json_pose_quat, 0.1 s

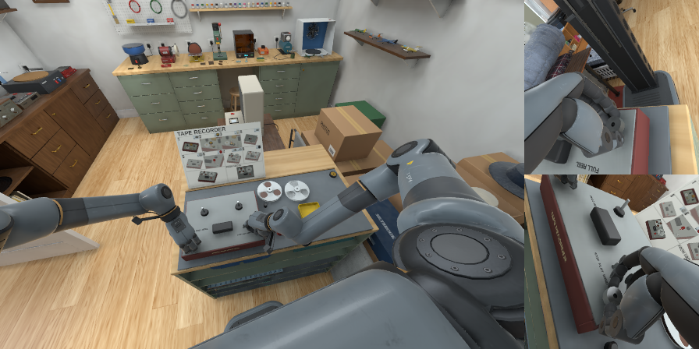R 405 -104 70, 0 -1 -100, 83 56 0, 9, tips 18 28 107, 25 63 108, 6 44 69, -13 40 62. L 439 159 86, 0 1 -100, 90 43 0, 18, tips 16 -29 123, 25 -64 125, 6 -63 124, -14 -58 121. Base. Head -19 49. Camera 124 -26 754, 62 -22 -75, -33 -94 0
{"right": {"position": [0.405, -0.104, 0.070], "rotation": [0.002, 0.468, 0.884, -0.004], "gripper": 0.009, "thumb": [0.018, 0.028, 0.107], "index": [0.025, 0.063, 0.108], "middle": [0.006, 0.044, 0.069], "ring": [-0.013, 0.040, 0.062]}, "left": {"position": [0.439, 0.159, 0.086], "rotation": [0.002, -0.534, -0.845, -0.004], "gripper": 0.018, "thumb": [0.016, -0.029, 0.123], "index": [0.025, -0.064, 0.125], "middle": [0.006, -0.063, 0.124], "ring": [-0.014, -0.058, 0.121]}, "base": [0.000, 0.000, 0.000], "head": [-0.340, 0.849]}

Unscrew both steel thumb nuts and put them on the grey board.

{"right": {"position": [0.406, -0.102, 0.071], "rotation": [-0.002, 0.235, 0.972, 0.001], "gripper": 0.000, "thumb": [0.018, 0.033, 0.105], "index": [0.026, 0.058, 0.107], "middle": [0.006, 0.044, 0.066], "ring": [-0.013, 0.040, 0.060]}, "left": {"position": [0.438, 0.159, 0.086], "rotation": [0.001, -0.312, -0.950, -0.002], "gripper": 0.003, "thumb": [0.018, -0.039, 0.121], "index": [0.024, -0.058, 0.123], "middle": [0.006, -0.061, 0.123], "ring": [-0.013, -0.058, 0.120]}, "base": [0.000, 0.000, 0.001]}
